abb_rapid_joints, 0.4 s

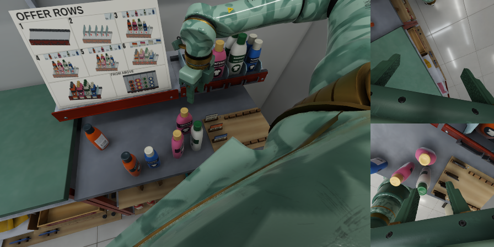R joints 109 71 -117 127 -122 93 14, 352 -319 1060, 1 -1 -100, 23 -97 1, 48. L joints 168 67 -131 108 -113 142 -173, 324 379 1350, 1 1 -100, -43 90 0, 110. Torso joints 430. Base. Head -41 56. Camera 91 -46 1455, 42 -36 -83, -66 -75 0
T_ROB_R: MoveAbsJ [109.3,71.4,-117.0,126.9,-121.6,93.0,13.5], vmax, fine, tool0;
T_ROB_R: g_MoveTo 48.3;
T_ROB_L: MoveAbsJ [167.9,66.8,-131.3,108.5,-112.9,142.2,-172.8], vmax, fine, tool0;
T_ROB_L: g_MoveTo 110.0;
Set_torso [430.4];
Set_base [0.0,0.0,0.0];
Set_head [-41.1,56.5];

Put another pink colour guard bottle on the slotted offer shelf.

T_ROB_R: MoveAbsJ [97.1,56.1,-116.8,130.4,-128.6,83.6,24.2], vmax, fine, tool0;
